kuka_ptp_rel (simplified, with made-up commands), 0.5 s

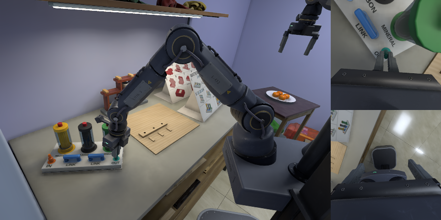R joints -40 26 -10 62 -13 103 29, 440 -64 485, 0 0 -100, 0 -100 0, 110. L joints 101 33 8 89 2 31 -28, 29 692 61, 5 13 -99, 93 -36 0, 9. Torso joints 572. Base. Camera -482 463 603, 86 6 -50, 12 -99 8

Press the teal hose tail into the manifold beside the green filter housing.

R: PTP_REL {A1 0.11, A2 -0.17, A3 -0.02, A4 0.34, A5 0.01, A6 -0.24, A7 -0.09}
L: PTP_REL {A1 0.04, A2 -0.40, A3 -0.06, A4 0.19, A5 -0.02, A6 0.13, A7 -0.05}
L: GRIP(49.4)
SET_torso({t1 1.0})
